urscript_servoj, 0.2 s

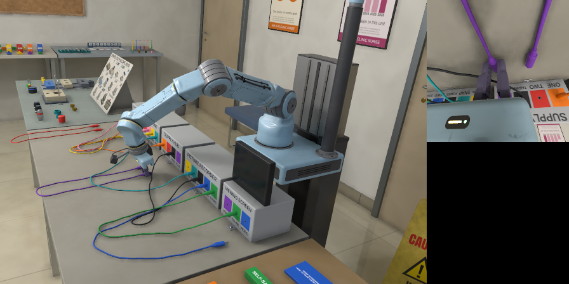R joints -19 67 -42 82 20 75 124, 611 -48 15, -25 -1 -97, 4 -100 -1, 11. Torso joints 558. Base. Camera 1020 1116 630, -48 -80 -37, -87 49 7
servoj([-0.3241, 1.1629, -0.7287, 1.4290, 0.3480, 1.3021, 2.1582])
rq_move(215)
set_torso([0.558])
set_base([0.000, 0.000, 0.0000])

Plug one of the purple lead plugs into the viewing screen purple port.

servoj([-0.3140, 1.1699, -0.7293, 1.4006, 0.3360, 1.3220, 2.1595])
rq_move(254)
